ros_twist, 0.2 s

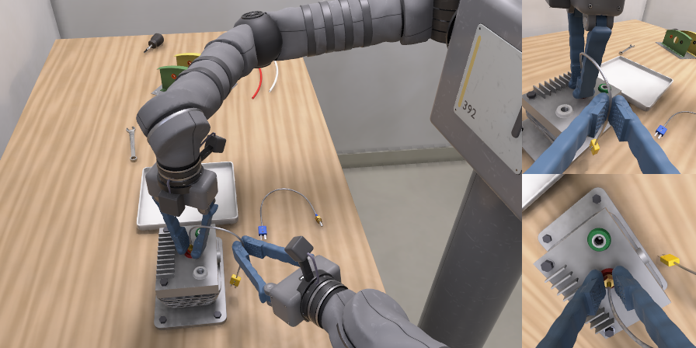R 581 -43 90, 0 0 -100, -81 58 0, 10. L 503 19 126, 43 -87 -24, -90 -44 -1, 0. Camera 610 531 731, -19 -73 -65, -97 26 0

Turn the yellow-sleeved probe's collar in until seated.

right_twist: {linear: {x: 0.000, y: 0.000, z: 0.000}, angular: {x: 0.00, y: 0.00, z: -0.09}}
right_gripper: {position: 0.000}
left_twist: {linear: {x: 0.000, y: 0.000, z: 0.000}, angular: {x: 0.00, y: 0.00, z: 0.00}}
left_gripper: {position: 0.000}
